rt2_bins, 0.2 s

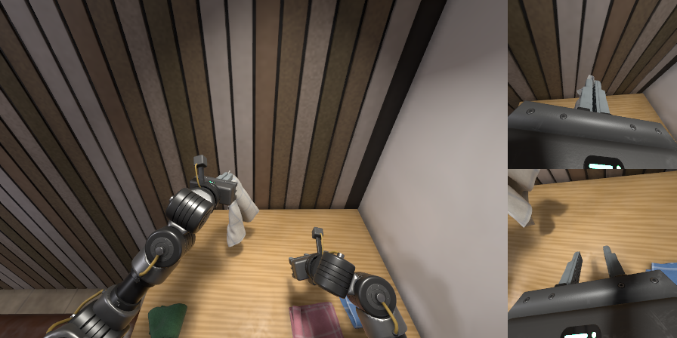R 506 -140 966, 61 16 -77, 25 -97 -1, 40. L 634 78 1189, 91 -26 -33, -28 -96 -1, 3. Base. Head 0 38. Camera 137 2 1609, 79 0 -62, 0 -100 0

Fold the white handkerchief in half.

0 131 129 131 132 120 142 161 131 127 125 126 123 121 242 128 128 128 128 128
